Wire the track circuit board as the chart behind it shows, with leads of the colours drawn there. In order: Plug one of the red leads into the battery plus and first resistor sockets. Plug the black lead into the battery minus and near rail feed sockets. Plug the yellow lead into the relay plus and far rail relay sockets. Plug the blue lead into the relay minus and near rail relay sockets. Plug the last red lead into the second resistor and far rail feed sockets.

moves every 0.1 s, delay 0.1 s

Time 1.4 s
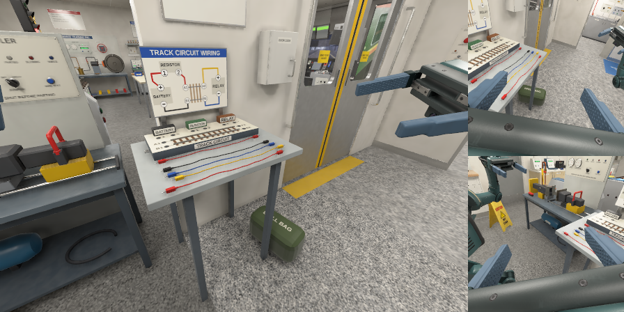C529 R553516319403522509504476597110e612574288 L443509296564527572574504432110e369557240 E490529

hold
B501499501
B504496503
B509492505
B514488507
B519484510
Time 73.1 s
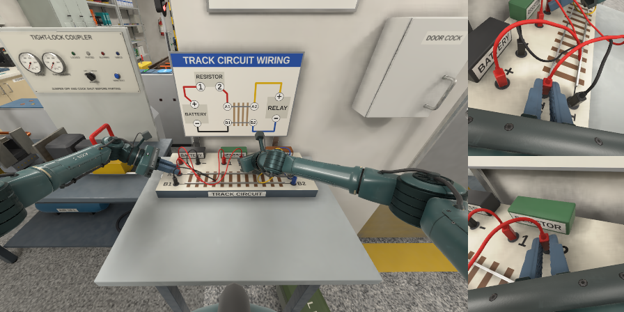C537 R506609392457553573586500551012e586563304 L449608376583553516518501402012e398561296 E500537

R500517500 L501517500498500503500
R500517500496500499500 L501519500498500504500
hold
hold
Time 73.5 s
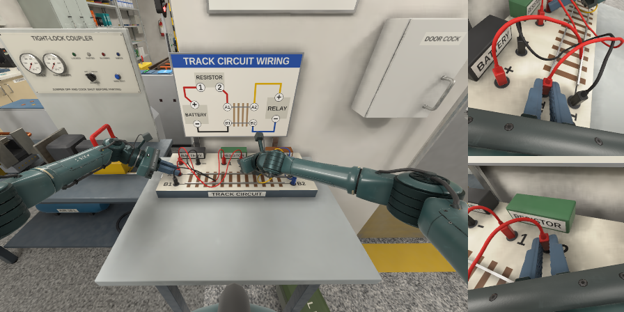C537 R506610393457554573586500551012e585563305 L449609377583553516519501402012e399561296 E500537

hold
R500513500497500498500 L501514500498501503500
R500508500498500499500 L501509500498501502500
R500503500499500500500 L501504500498500501500
R500499499500500500500 L501499500499500500500
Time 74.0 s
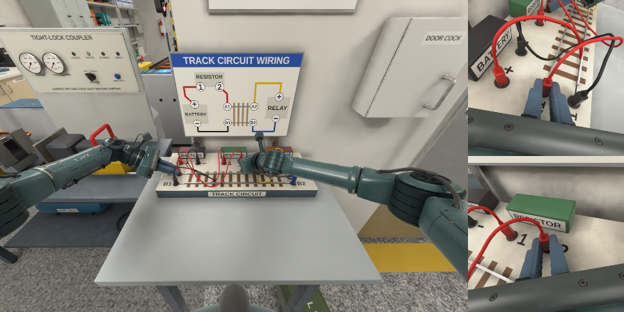C537 R506610392457554573586500551012e585563305 L449608376583553516518501402012e398561296 E500537

R500498499 L501498500
hold
hold
R500498500500500500514 L501498500500500500514
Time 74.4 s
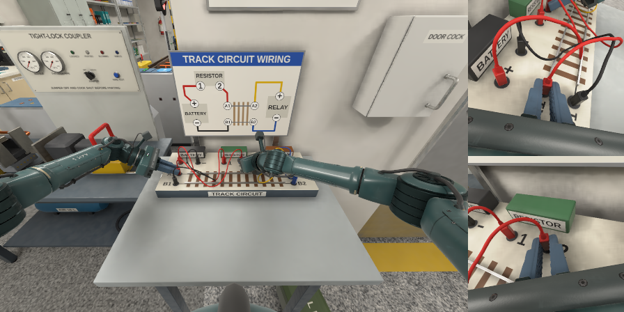C537 R507610391458554573586500550012e586563304 L450608375583554515518500402012e398560294 E500537

hold
hold
hold
hold
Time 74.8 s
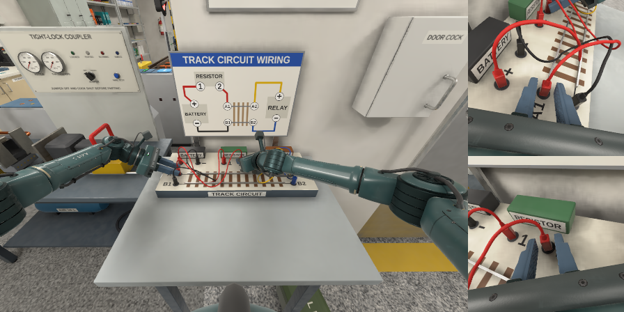C537 R506609392457554573586500551026e586563304 L450607376583554515518500402026e398560295 E500537

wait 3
L499501500
R500501499
L500501500
hold
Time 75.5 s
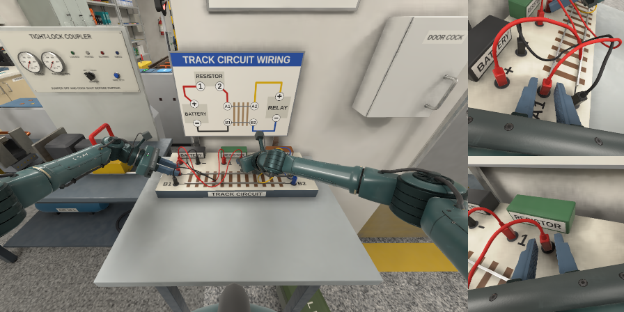C537 R507610391458554573586500551026e586563304 L450608376583554515518500402026e398560295 E500537

hold
hold
R503493494 L494494498
R506485486 L488486494
R509475475 L482475486
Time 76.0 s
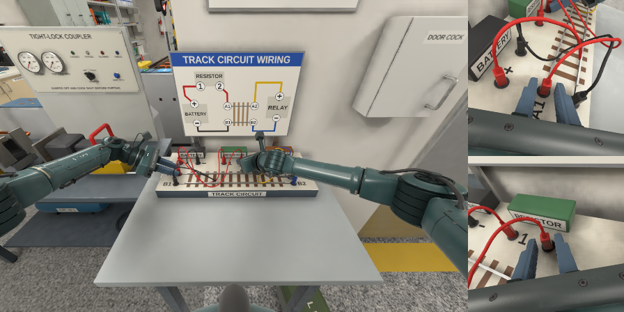C537 R507609390457554573586500551026e587563303 L449607375583554515518500402026e397560294 E500537

R510470465501500500500e530487488 L480469478
R509467459 L481467471
R507469457 L486469466500500499500
R505473458 L490473464
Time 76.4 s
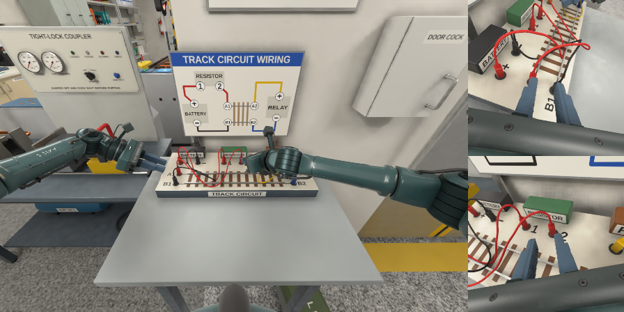C537 R511597376458553573586499550026e599558298 L441595366583554516518500402026e385554285 E500537

R503476462 L493477467e477484468
R501483472 L497484475
R500491483e506492497 L499491485
R500497493e503494499 L500497493
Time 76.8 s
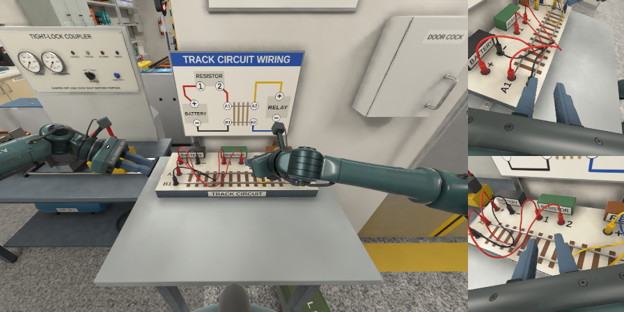C537 R513586360458553573586499551026e606555294 L438585353583553516519500402026e375548272 E500537

R500499498e502499499 L500499498
hold
R500500500
hold
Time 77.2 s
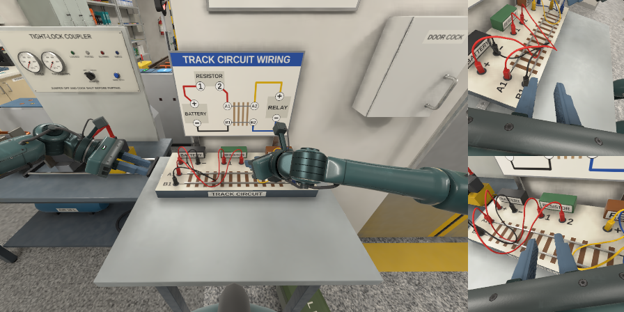C537 R513586358457554573586500551026e607554293 L438584351583553515518500402026e374547270 E500537

hold
hold
R500499500
hold
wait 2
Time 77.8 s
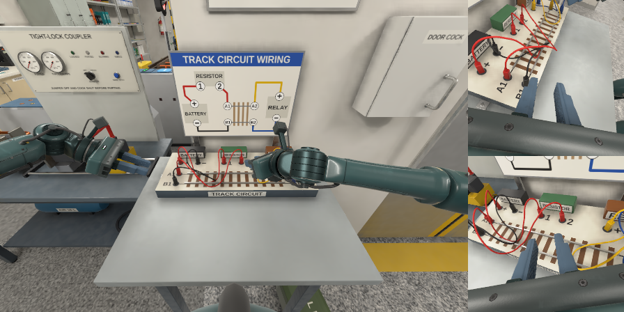C537 R513585358457554573586500551026e607554293 L438584351583553515518500402026e374547270 E500537

hold
hold
hold
hold
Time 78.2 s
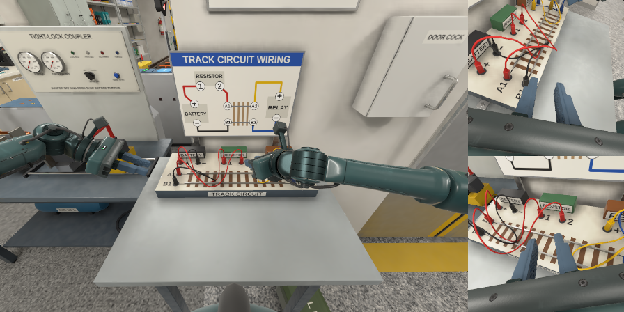C537 R513585358457554573586500551026e607554293 L438584351583553515518500402026e374547270 E500537

hold
hold
hold
hold
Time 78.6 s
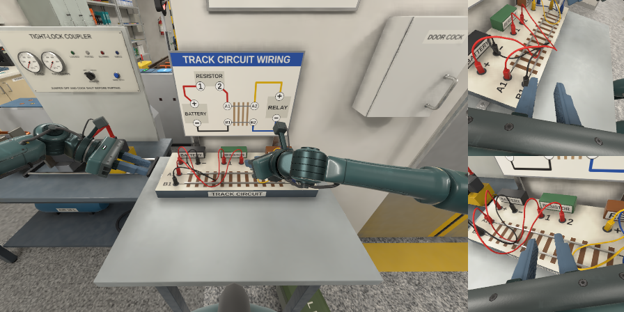C537 R513585358458554573586500551026e607554293 L438584351583553515518500402026e374547270 E500537

done
